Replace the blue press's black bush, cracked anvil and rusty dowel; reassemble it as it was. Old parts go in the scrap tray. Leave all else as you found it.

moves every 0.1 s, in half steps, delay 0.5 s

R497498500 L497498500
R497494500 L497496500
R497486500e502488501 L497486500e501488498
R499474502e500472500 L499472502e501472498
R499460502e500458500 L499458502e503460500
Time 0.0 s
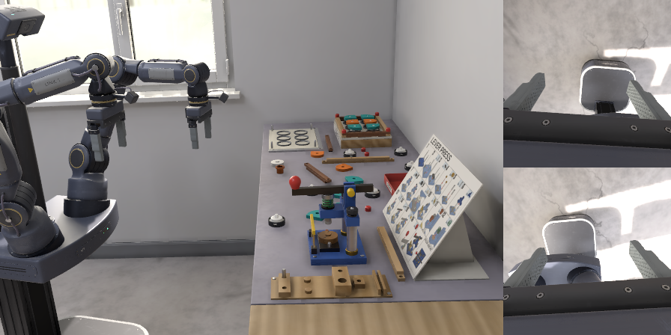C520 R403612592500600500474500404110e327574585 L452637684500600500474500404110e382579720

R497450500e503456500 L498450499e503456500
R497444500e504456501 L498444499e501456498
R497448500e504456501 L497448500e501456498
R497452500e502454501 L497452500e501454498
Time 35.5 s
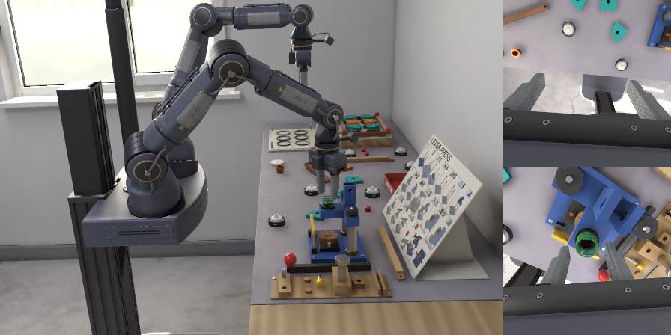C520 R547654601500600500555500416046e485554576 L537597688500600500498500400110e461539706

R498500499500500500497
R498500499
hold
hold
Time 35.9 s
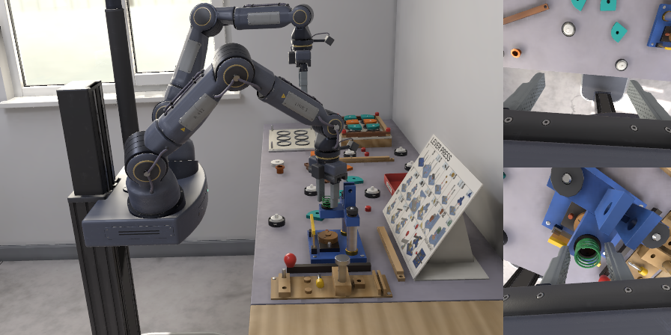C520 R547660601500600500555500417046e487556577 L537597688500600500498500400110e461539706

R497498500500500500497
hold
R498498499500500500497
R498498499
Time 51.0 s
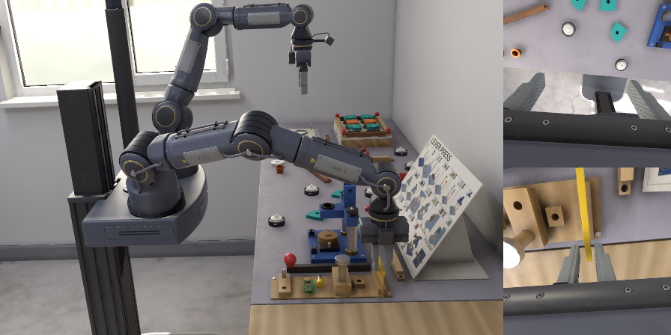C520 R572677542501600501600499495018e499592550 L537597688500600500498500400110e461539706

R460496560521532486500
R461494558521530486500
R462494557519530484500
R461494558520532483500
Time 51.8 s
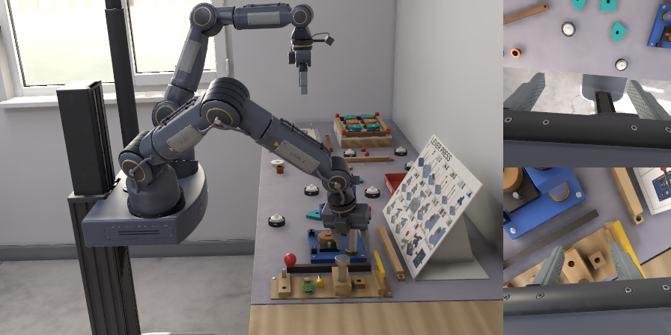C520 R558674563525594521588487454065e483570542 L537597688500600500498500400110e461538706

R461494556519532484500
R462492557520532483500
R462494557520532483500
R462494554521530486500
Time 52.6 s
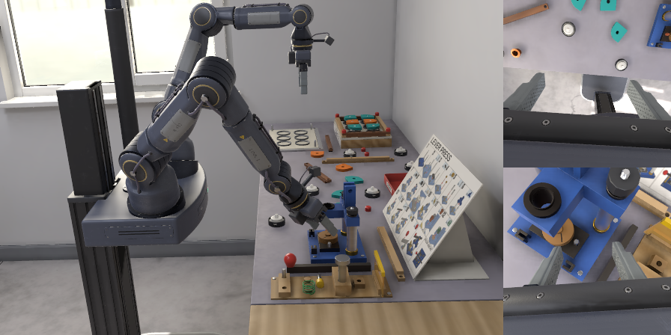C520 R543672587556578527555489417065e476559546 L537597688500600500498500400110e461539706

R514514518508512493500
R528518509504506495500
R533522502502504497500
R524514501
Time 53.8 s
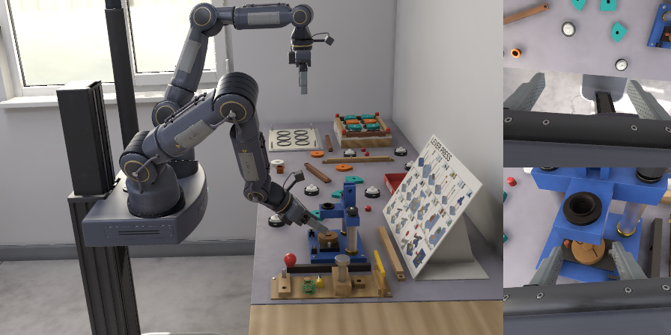C520 R542676600574564522528500404065e489570552 L537597688500600500498500400110e461538706

R519524504e518528503
R516520505e516524505
R509514504e510516503
Re505508504
hold
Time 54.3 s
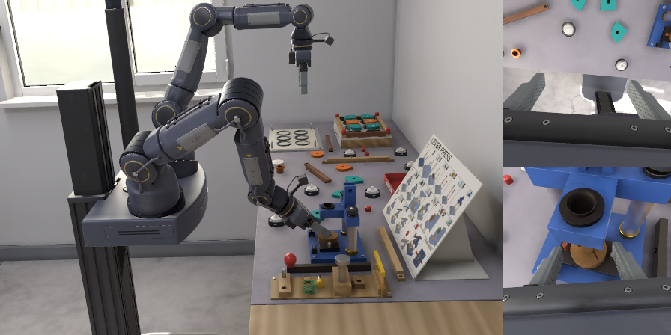C520 R545680601573564521528500404065e492574552 L537597688500600500498500400110e461539706

R497498500500500500460
R498498499500500500460
R498498499500500500460
R498498499500500500460
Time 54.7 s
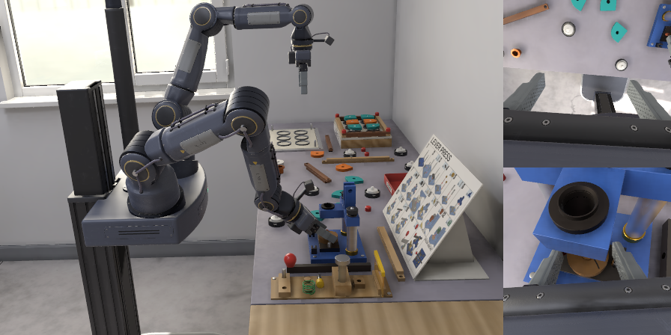C520 R548685602573565521528500404065e495578553 L537597688500600500498500400110e461538706

R497498500500500500490
R497498500500500500490
R497498500500500500490
hold
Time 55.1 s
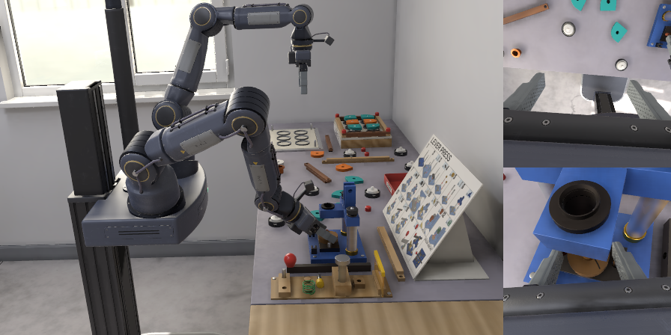C520 R548685602573565521528500404063e495578553 L537597688500600500498500400110e461538706

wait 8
R497496500500496500500
R497496500500490500500
R497494500501482498500
R496492502501474498500
R498492503500468500500
R498490503500462500500
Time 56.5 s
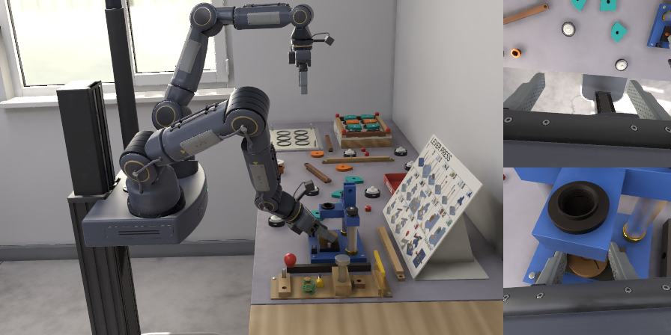C520 R548685602573565521528500404053e495578553 L537597688500600500498500400110e461538706

R495490504501462498500
R495490504501462498500
R495492504501462498500
R496492502501464498500
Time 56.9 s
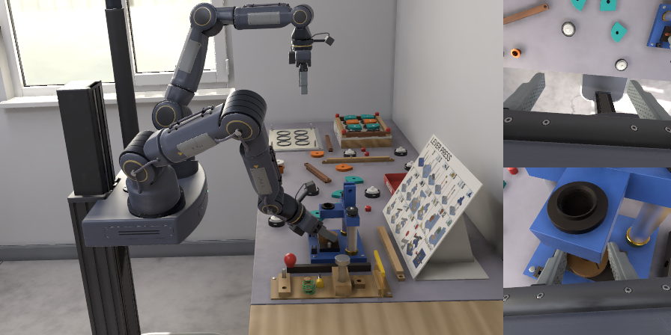C520 R548684602569565532541500409053e493579548 L537597688500600500498500400110e461538706

R496492502501472498500
R497492500500480497500
hold
hold
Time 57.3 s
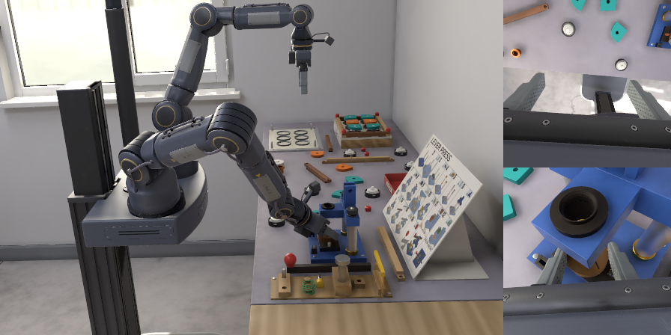C520 R548683603558565549564501423053e487583536 L537597688500600500498500400110e461538706

hold
hold
R492490501500502500500
R482480501500504500500
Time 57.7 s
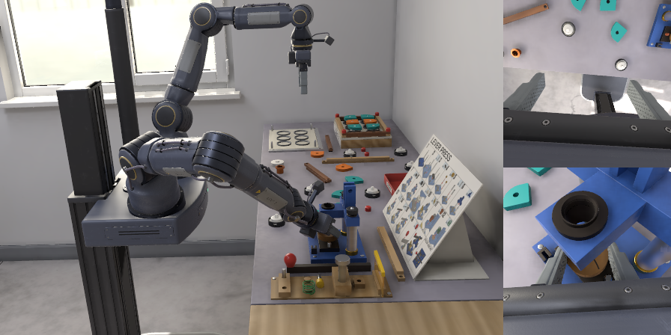C520 R548682603549565559577500436053e479595522 L537597688500600500498500400110e461538706

R459478504500512500500
R440484503500520500500
R436486492500526500500
R447484477500526500500
R477482450500526500500
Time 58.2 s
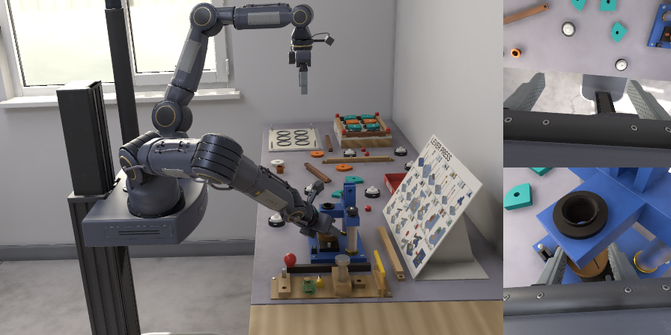C520 R547682603549564559577500436053e478595523 L537597688500600500498500400110e461538706

R501478423500528500500
R520474400500528500500
R527470388500530500500
R532468384500530500500
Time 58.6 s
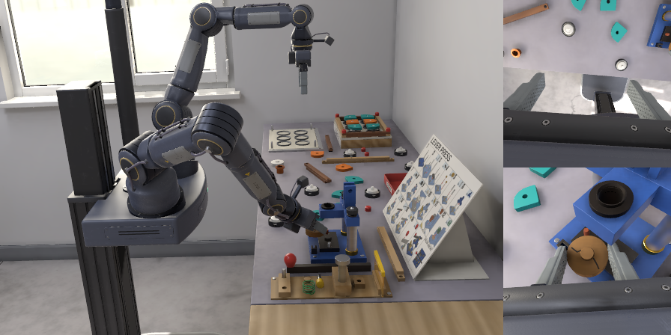C520 R537678602556564552568500427053e479579530 L537597688500600500498500400110e461538706

R537466385500532500500
R541462406500526500500
R545458426498522499500
R559450445498518499500
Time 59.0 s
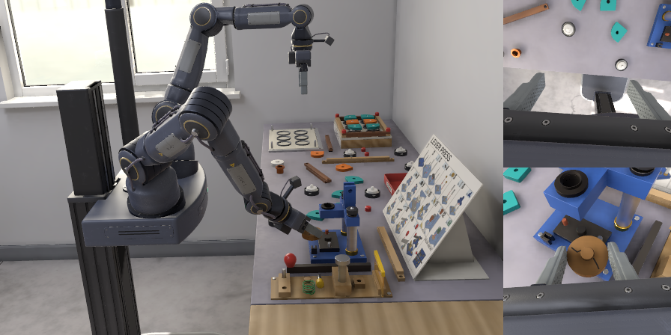C520 R537674585566564539551500414053e469571528 L537597688500600500498500400110e461539706

R571440459500514500500
R584432475500510500500
R588428493
R590430517
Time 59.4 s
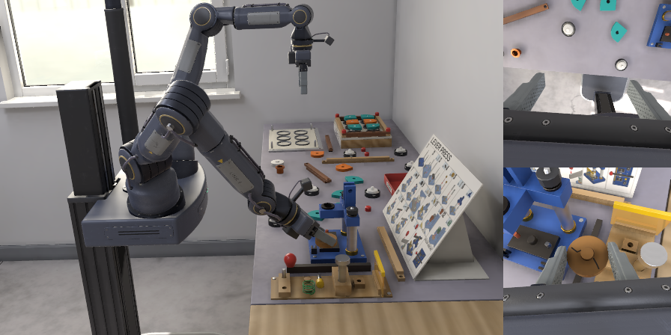C520 R545667564572565525533501406053e461566526 L537597688500600500498500400110e461539706

R581436539500496500500
R572444567500490500500
R561454586498486499500
R553462603500482497500
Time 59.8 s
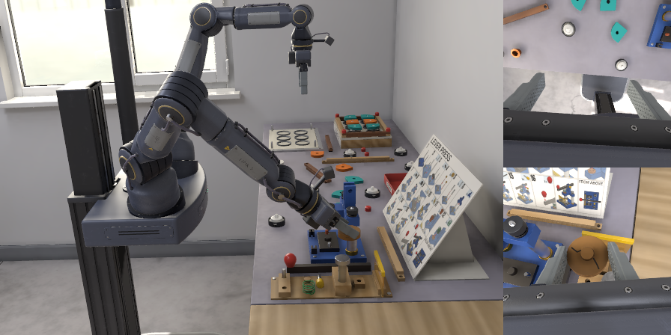C520 R558657557574565519524501403053e462563529 L537597688500600500498500400110e461539706

R547466610501480498500
R541470606500480500500
R539472602500482500500
R530478583500484500500
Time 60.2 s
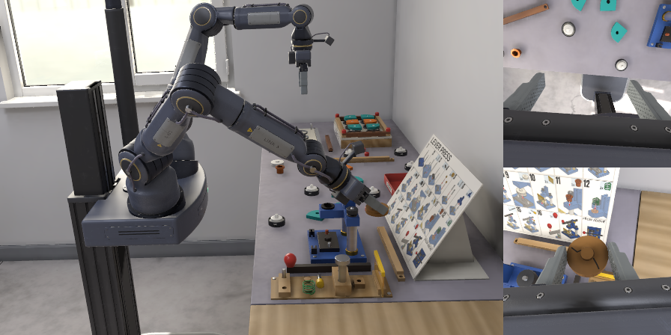C520 R576644564573565521527500404053e470561537 L537597688500600500498500400110e461538706

R519484557500490500500
R508490529
R502494511501498498500
hold
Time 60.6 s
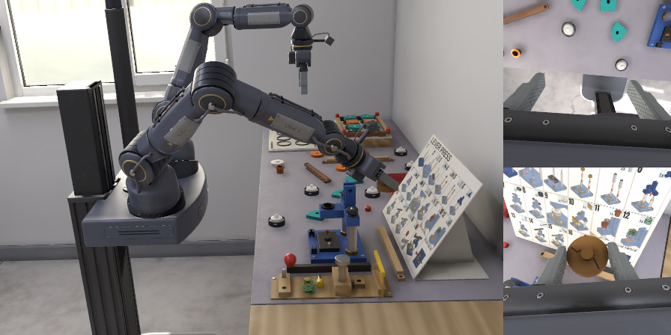C520 R586637585570565530539500408053e479562545 L537597688500600500498500400110e461538706

hold
hold
B501506503
B503517509
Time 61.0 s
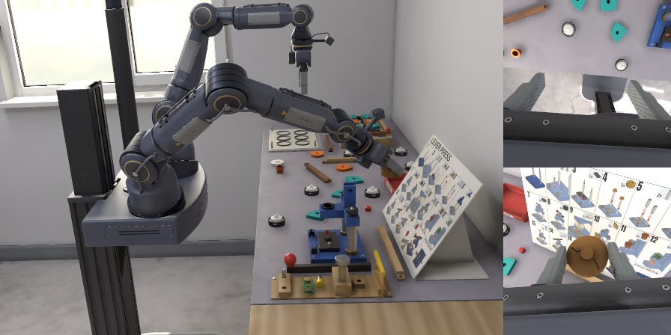C520 R591634598567565535546500411053e484564551 L537597688500600500498500400110e461538706

R499498504 B506530516
B508542523
B510551528
B511559532
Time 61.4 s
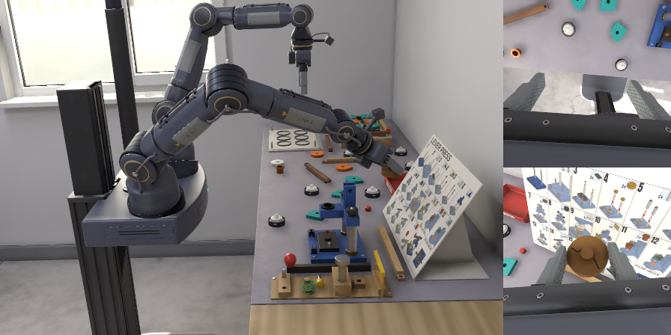C520 R591634598568564536547500412053e485564551 L537597688500600500498500400110e461538707

B512564534
B512567536
B512567536
B511566536
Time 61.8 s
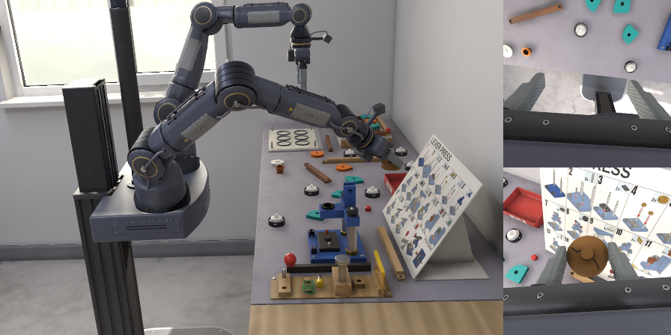C520 R595634616566564539550501414053e490564564 L537597704500600500502500400110e460539719

B510559532
B509552529
B508543523
B506532518
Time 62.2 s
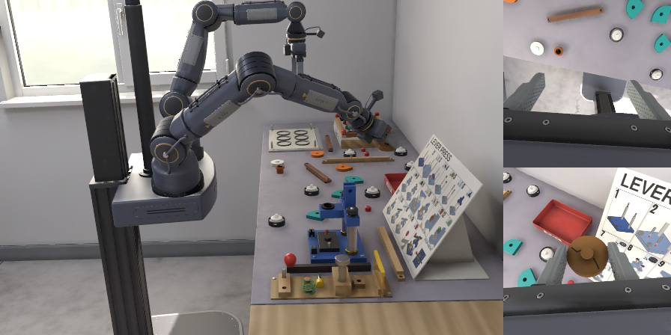C520 R601634658562564545558500419053e501564597 L535597741500600500511500401110e457538748

B504518510
hold
hold
hold
